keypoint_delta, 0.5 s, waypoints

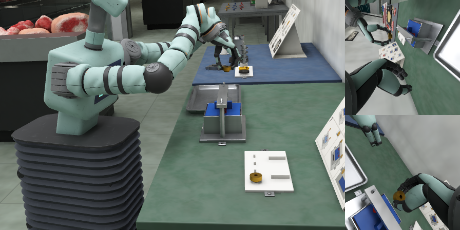R 163 346 1543, 0 100 -1, 99 1 11, 24, tips 13 21 104, 20 56 105, 5 59 105. L 229 359 1738, 62 79 2, -3 0 100, 22, tips 13 -22 105, 20 -56 105, 6 -57 106. Base. Camera 558, -2 31 95, 100 6 0

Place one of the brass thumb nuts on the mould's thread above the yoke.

R496538553515499503487499500t500514496i500494498m500492497 Lt500500500i500500500m500500500 B500500500
